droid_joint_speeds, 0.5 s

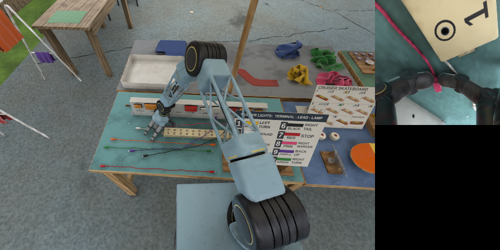R joints -13 72 18 89 -25 10 -103, 704 380 855, 10 27 -96, -81 58 7, 5, tips 0 -18 157, 30 116 164, 0 10 161, -30 110 169. Torso joints 770. Base. Head -2 57. Camera 10 201 1908, 55 -2 -83, -3 -100 0

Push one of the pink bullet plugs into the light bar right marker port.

[-0.04, -0.08, 0.04, 0.09, -0.07, 0.02, -0.06, 1.00, 0.000, 0.002, 0.000, 0.000, -0.003, 0.002, 0.000, 0.000, 0.000, 0.000, -0.019, 0.011, 0.000, 0.000, 0.000, 0.000, 0.00, 0.00]
